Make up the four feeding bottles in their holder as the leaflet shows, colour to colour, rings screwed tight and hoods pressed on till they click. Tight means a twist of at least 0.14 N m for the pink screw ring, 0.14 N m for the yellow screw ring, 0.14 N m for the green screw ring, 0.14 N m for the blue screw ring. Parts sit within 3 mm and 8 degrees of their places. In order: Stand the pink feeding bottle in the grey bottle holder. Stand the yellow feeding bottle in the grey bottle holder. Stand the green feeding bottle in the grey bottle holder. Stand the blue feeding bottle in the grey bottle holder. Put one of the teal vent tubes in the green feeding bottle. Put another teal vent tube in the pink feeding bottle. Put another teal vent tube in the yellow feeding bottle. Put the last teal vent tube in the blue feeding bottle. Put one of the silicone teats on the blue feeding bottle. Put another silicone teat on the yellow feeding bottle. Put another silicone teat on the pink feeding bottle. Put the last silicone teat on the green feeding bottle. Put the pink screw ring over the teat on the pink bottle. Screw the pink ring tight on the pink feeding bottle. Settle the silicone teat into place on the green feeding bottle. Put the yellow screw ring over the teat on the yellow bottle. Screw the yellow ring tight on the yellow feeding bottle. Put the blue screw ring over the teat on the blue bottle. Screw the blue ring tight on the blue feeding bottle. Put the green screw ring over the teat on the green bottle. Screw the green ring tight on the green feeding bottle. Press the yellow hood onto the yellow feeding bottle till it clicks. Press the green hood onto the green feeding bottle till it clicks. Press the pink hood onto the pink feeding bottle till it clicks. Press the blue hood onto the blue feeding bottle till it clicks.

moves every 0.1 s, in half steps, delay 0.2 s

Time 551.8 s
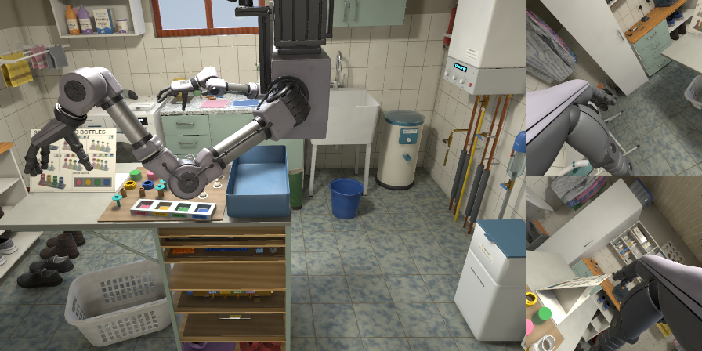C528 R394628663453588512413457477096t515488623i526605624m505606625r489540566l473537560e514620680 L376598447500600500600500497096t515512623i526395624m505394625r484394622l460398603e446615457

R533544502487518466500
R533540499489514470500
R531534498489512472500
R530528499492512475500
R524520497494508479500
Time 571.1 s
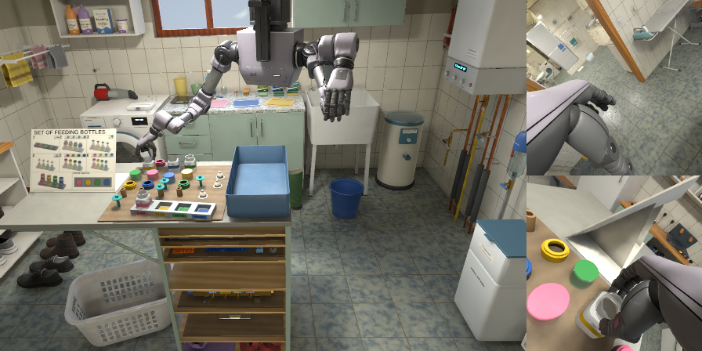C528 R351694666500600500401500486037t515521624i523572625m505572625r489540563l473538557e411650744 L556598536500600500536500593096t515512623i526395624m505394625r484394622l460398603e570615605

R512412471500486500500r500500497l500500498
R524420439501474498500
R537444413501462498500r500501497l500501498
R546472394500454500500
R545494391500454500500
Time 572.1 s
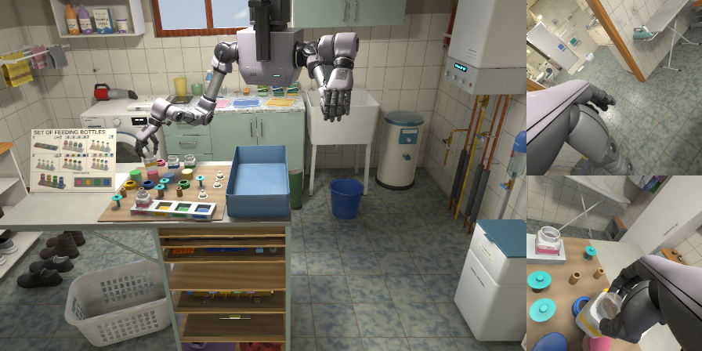C528 R367674628500600500425500434037t515521624i523572625m505572625r488542556l472539551e421657709 L556598536500600500536500593096t515512623i526395624m505394625r484394622l460398603e570615605

R547502390497452500500
R545504391500452500500
R545502391500452500500
R548502388500452500500
R547506393497454500500
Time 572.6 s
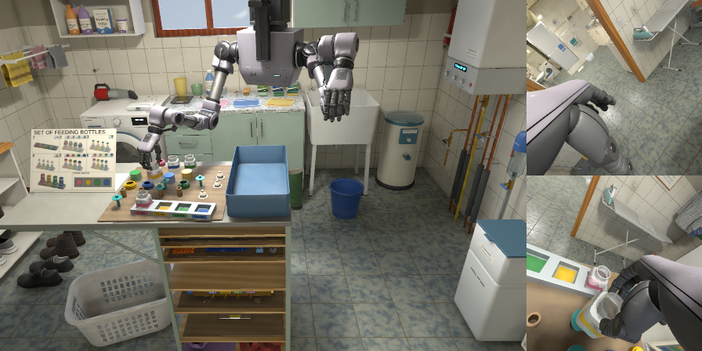C528 R379675599500600501461501408037t515521624i523572625m505572625r488542556l472540551e429651684 L556598536500600500536500593096t515512623i526395624m505394625r484394622l460398603e570615605

R541522403497458500500
R532538422500464500500
R519548456500480500500
R508546481497492500500
R501532498
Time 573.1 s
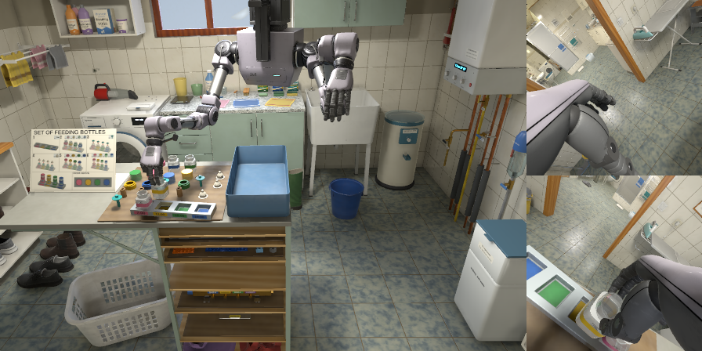C528 R391682573500600500499500400037t515521624i523572625m505572625r488542556l472540551e430638666 L556598536500600500536500593096t515512623i526395624m505394625r484394622l460398603e570615605

R497514500500500500500
hold
hold
hold
R499500502
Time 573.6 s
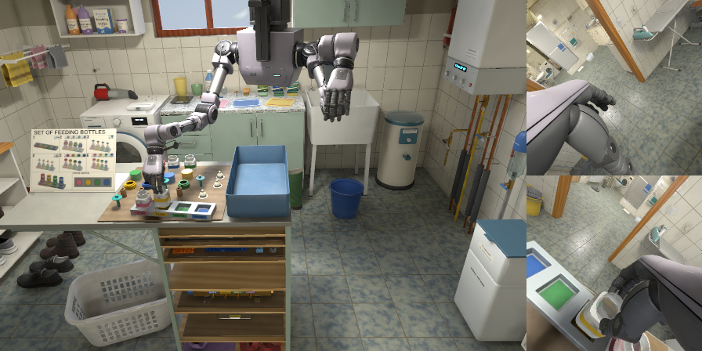C528 R391686573500600500500500400037t515521624i523572625m505572625r488542556l472540551e430638666 L556598536500600500536500593096t515512623i526395624m505394625r484394622l460398603e570615605

hold
R499500502
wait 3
R500508497
R501518496
R503524497
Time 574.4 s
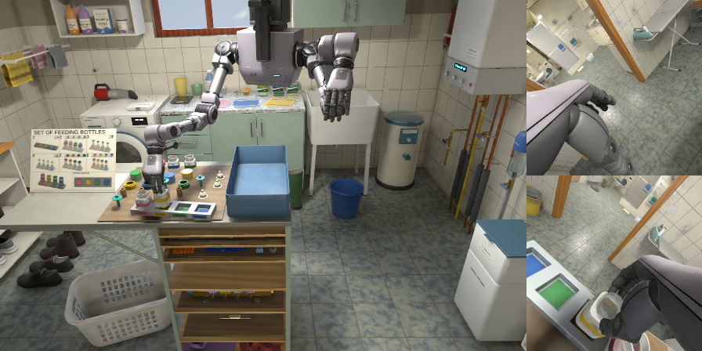C528 R390686573500600500500500400037t515521624i523572625m505572625r488542556l472540551e430638666 L556598536500600500536500593096t515512623i526395624m505394625r484394622l460398603e570615605

R502524501
R499524502
R500522500
R500514500
hold
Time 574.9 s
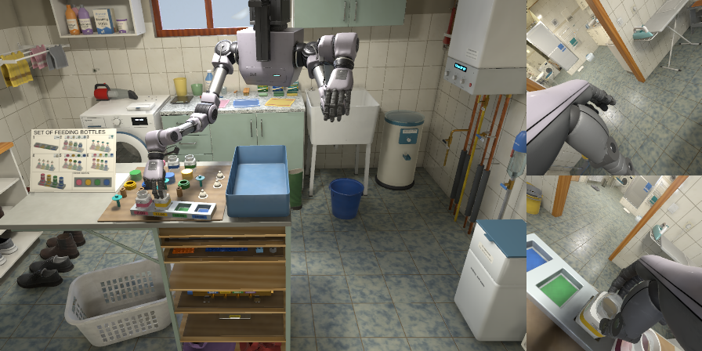C528 R391693573500600500500500400037t515521624i523572625m505572625r488542556l472540551e430637665 L556598536500600500536500593096t515512623i526395624m505394625r484394622l460398603e570615605

R500500500
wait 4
R501500498
hold
hold
hold
Rt501509499i500495499m500495499
R500498500t501500500i500499500m500499500
Rt500499500i500501500m500501500
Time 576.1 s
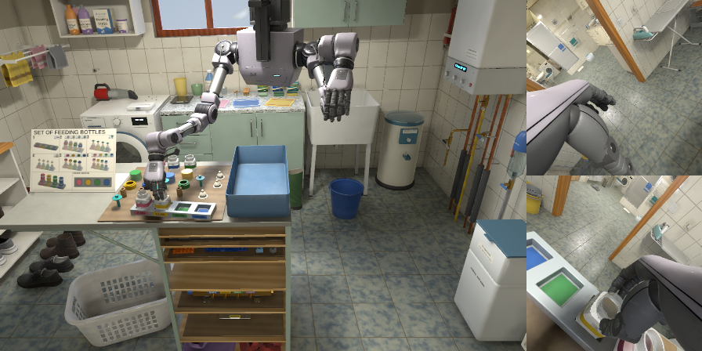C528 R391693573500600500500500400037t515520624i523572625m505572625r488542556l472540551e430637665 L556598536500600500536500593096t515512623i526395624m505394625r484394622l460398603e570615605

Ri500501500
Rt499500500i500501500m500501500
Ri500501500m500501500
Rt500496500i501506500m500506500
R500496500t500499500i500502500m500502500r500499503l500499502
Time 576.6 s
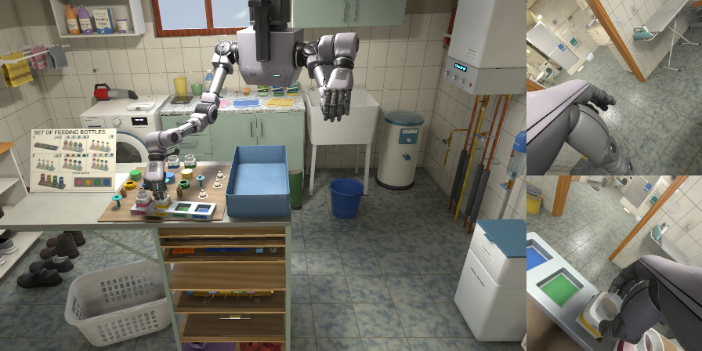C528 R391693573500600500500500400042t514518624i523574625m505574625r488542556l472540551e430637665 L556598536500600500536500593096t515512623i526395624m505394625r484394622l460398603e570615605

R500478500t501496500i500504500m500504500r500499504l500499503
R500462506t501495500i500505500m500505500r500499505l500499505
R504456538m500505500r500499505l500499505
R510464577r500499505l500499504
R514482610l500499503
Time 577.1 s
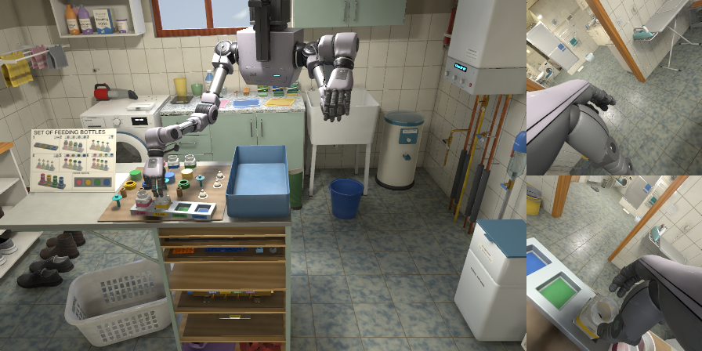C528 R391686575500600500500500400054t515512624i524581625m505582625r489541562l473538556e431641668 L556598536500600500536500593096t515512623i526395624m505394625r484394622l460398603e570615605

R515496621r500500502l500500502
R517504628
R517506631501500498500r500500501
R516506632
R516506629
